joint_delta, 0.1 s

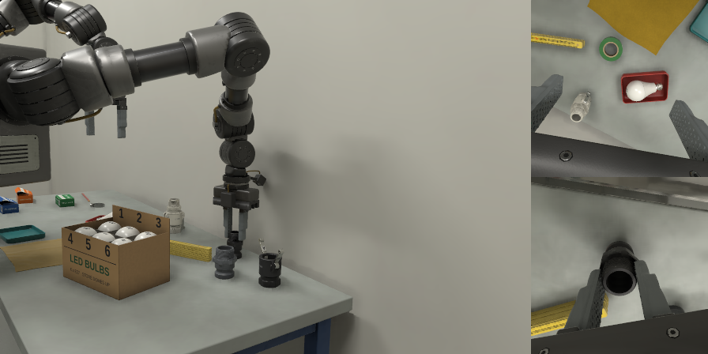R joints -63 138 28 106 -44 8 147, 486 -403 62, 0 0 -100, 0 -100 0, 32. L joints 134 -5 -104 106 -59 36 -153, 385 -46 305, 0 0 -100, 0 100 0, 110. Torso joints 766. Camera -466 -1048 390, 85 50 -15, 51 -86 3

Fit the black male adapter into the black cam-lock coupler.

R519498498506492510491468 L486508513511509465550500
